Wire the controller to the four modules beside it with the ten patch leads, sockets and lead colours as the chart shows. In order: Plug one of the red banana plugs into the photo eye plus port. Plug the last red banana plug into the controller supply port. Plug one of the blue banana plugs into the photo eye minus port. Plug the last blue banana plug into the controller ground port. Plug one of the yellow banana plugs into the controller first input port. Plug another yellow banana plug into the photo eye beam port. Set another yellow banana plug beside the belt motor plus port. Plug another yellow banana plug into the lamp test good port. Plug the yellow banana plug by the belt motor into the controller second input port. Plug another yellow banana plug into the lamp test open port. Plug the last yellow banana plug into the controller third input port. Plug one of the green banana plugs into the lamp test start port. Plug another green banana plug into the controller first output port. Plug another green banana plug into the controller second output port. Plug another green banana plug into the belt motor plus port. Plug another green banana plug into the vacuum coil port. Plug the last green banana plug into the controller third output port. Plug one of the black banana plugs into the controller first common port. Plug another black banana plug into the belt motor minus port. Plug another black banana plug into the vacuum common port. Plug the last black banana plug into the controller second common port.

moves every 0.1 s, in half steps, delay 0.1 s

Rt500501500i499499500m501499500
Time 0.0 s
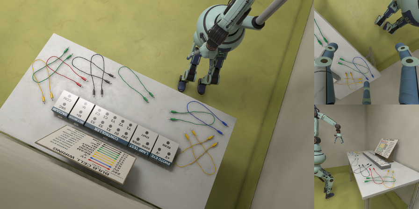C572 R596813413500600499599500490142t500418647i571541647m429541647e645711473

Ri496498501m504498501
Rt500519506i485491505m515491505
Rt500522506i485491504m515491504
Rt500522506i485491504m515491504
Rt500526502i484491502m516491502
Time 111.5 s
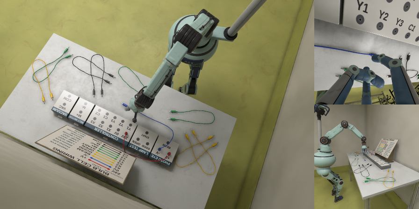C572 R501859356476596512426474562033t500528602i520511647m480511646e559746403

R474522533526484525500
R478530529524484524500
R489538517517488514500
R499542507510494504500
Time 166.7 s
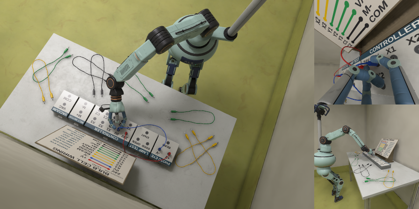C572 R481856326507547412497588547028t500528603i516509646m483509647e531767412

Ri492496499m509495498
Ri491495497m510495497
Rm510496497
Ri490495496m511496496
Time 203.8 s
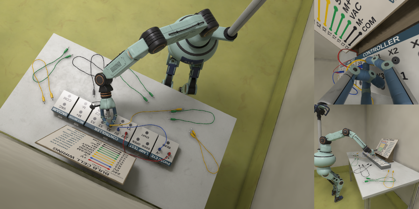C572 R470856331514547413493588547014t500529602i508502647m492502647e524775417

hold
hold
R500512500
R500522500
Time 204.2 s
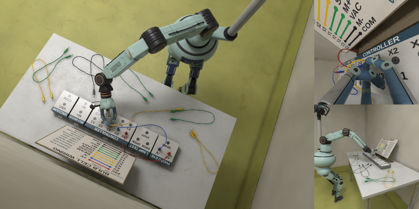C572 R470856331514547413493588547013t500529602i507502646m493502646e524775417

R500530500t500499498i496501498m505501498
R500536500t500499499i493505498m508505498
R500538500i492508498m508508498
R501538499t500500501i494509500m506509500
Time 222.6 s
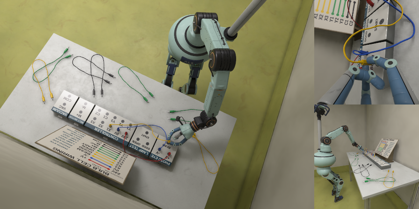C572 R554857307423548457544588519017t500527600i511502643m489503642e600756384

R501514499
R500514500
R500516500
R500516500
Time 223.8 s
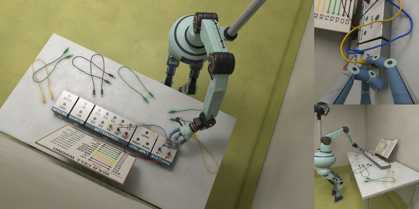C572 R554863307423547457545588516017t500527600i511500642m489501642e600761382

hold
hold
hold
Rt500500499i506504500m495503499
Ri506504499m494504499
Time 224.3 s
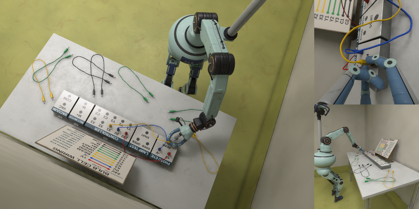C572 R555863307423547457544588516017t500527600i511500642m489501642e600761381

Ri506504499
Rt500500501i508505501m492505501
Ri504506504m496505504
Ri499504503m501503503
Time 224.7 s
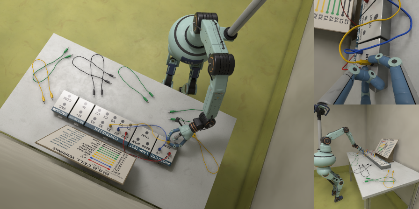C572 R554864307423547457545588516026t500527599i517504641m483505641e600762381

Rt500501501i496502502m504501502
Rt500501502i497501502m503501502
Rt500501502i499501502m501501502
Ri500501502m500501502
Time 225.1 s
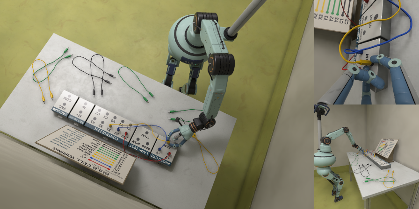C572 R554864307423547457545588516028t500528601i516509645m484509645e600762381

Rt500500501i500501502
Ri501502503
R500498500i501503502
R497486500504498501500i502504502
R497472500507496504500i502504501
R499464499507494504500i501501499
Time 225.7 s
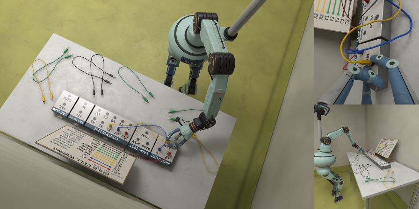C572 R554862307423547457544588518029t500528603i517511648m484509646e600760382

R499466499507496504500i499498498
R499480499504498501500
R499492499
hold
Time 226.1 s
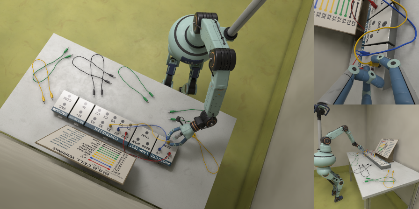C572 R554856307423547457541588523029t500528603i517510647m484509646e600756385

R500500500
Ri494496501m506496501
Ri493495500m507496500
Ri492495499m508495499
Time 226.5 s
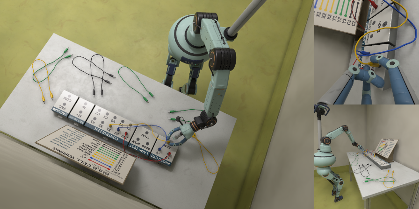C572 R554855307423547457541588523025t500528603i514509647m486508647e600756385

Ri491495497m509495497
Ri493496497m507496497
Ri489494495m511494495
Ri490495495m511495495
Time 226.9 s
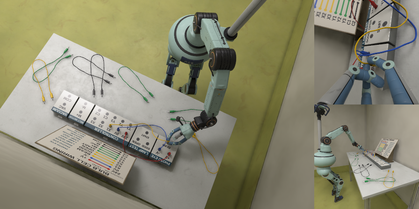C572 R554856307423547457541588523016t500528603i509504647m491504647e600756385

Ri490496495m510496495
hold
Ri490497495
Rt500499497
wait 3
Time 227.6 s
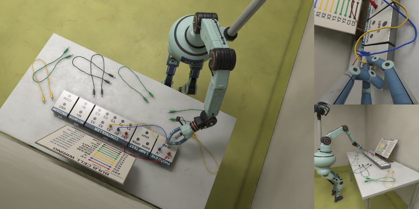C572 R554856307423547457541588523015t500527600i509504647m492503647e600756385

hold
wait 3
R501508501
R501518501
R501522501
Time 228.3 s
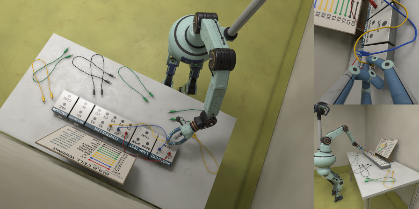C572 R554857307423547457541588523014t500527600i509501646m491501646e600756384

R501522501
R500522503
R500522503
R501520501
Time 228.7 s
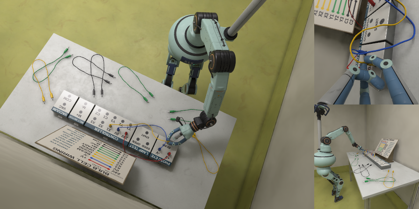C572 R554860308423547457541588523015t500527600i509496644m491496644e600758383

R503514503
Rt500501501i491506498m509506498
hold
Rt500501502i491507499
Rt500500501
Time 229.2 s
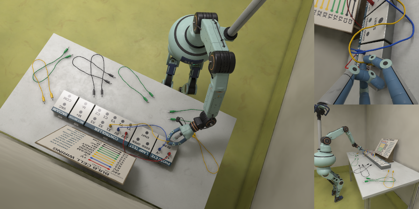C572 R555861308423547457541588522017t500528601i509494644m491494644e600759383

R500506500
R500490500
R497474500
R497476500
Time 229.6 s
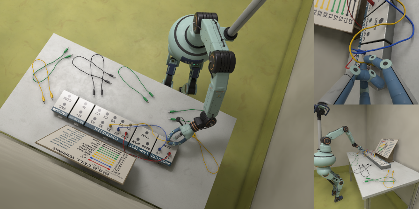C572 R555859308423547457541588523015t500528601i509497646m491498645e600758383

Rt500500499i491498496m510497495
Ri490496495m511493493
Rm511492493
Rt500500501i503502500m498502500
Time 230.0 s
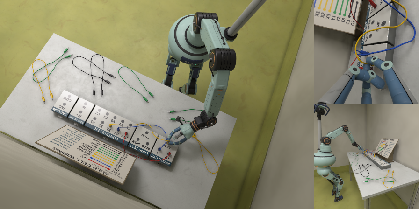C572 R554857308423547457541588523014t500528601i507502646m491504647e600756384

Rt500500502i506504500m494504500
Rt500500501i506505500m494505500
Rt500499498i506504500m494504500
Rt500499497i506504499m493504500
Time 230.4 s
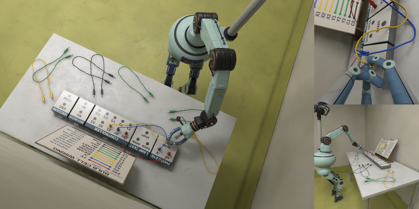C572 R554856308423547457541588523022t500528602i512505646m486508647e600756384

Ri507505500
hold
hold
Rt500501501
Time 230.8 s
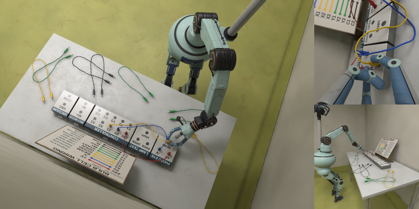C572 R554856308423547457541588523032t500527599i519510646m481511647e600756384

hold
Rt500501502
Rt500500502
Rt500500502i500501500
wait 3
R500502500
hold
hold
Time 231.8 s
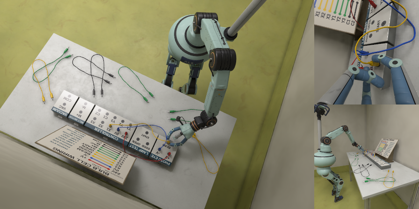C572 R554857308423547457541588523033t500528603i520511646m480511647e600756384

R517488508
R537476519
R551468528
R556464532
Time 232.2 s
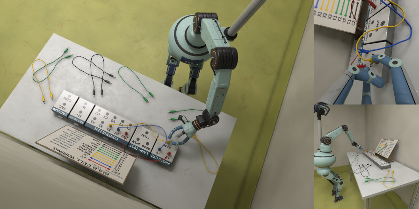C572 R560853310423547457541588523033t500528602i520511646m480511647e604752387

R547454526
R534446519
R519446510
R506448503
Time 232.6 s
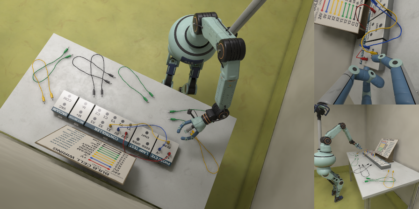C572 R568844315423547457541588523033t500528603i520511646m480511647e607745393

R500470500
hold
hold
hold
hold
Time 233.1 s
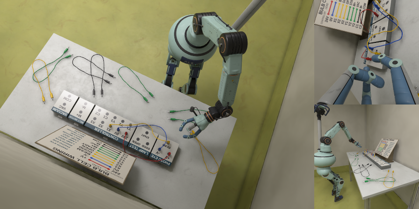C572 R569838316423548457542588523033t500528603i520511646m480511647e607740396

B500498500
B501494500
B503489500
B504485500
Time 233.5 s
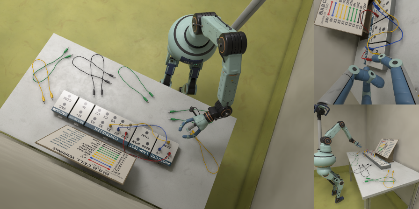C572 R568837316423547457541588523033t500528602i520511646m480511647e606740396

B504481500
B505477500
B506474500
R499500499 B507471500
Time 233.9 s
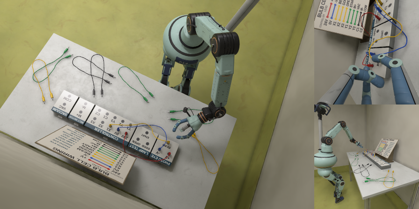C572 R559837315423547457541588523033t500528603i520511646m480511647e598740395

B507468500
B507466500
B508465500
B509464500
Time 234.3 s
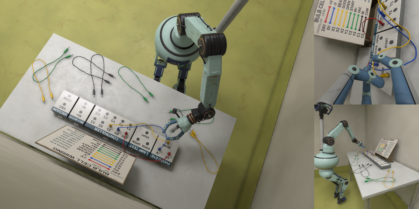C572 R544837313423547457541588523033t500528602i520511646m480511647e584741394

B509463500
B508463500
B508463500
B508464500
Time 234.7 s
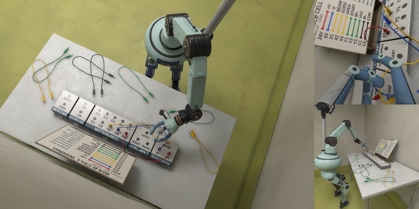C572 R527838311423548457542588523033t500528603i520511646m480511647e567740391

B508465500
B508467500
B507469500
B506473500
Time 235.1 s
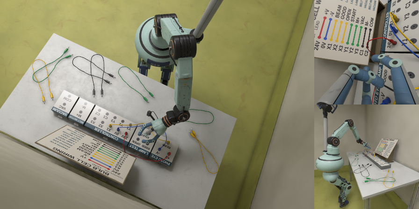C572 R512838309423548457542588523033t500528602i520511646m480511647e551740389

B505476500
B505479500
B504483499
B503487499
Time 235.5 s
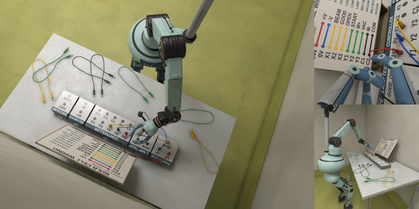C572 R501837308423548457542588523033t500528602i520511646m480511647e540740388

B502491500
B501495501
hold
hold
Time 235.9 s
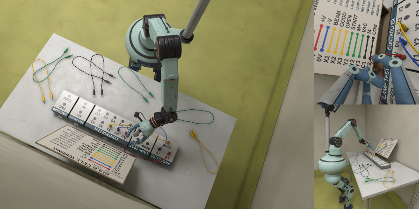C572 R498838307423548457542588523033t500528603i520511646m480511647e536740388

hold
hold
hold
R473490513497506492500
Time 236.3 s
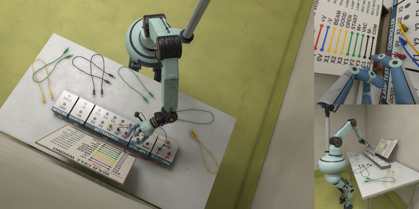C572 R498838307423548457542588523033t500528602i520511646m480511647e536741388

R447480529494512483500
R428476539491516477500
R418476543490518473500
R414478545488520472500
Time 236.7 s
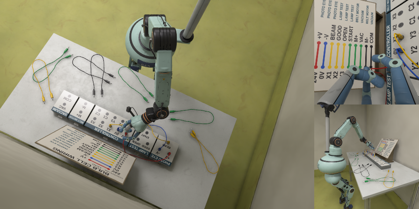C572 R486834314426555461555583514033t500528603i520512646m480511647e530735393

R416480543488522472500
R418484543491522472500
R420486542490520470500
R421488541488520472500
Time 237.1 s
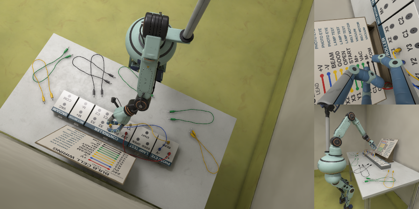C572 R467830324434568467572569498033t500528602i520512646m480511647e520727403

R423490542491520472500
R424492541491520472500
R423494539488522472500
R423496539488522472500
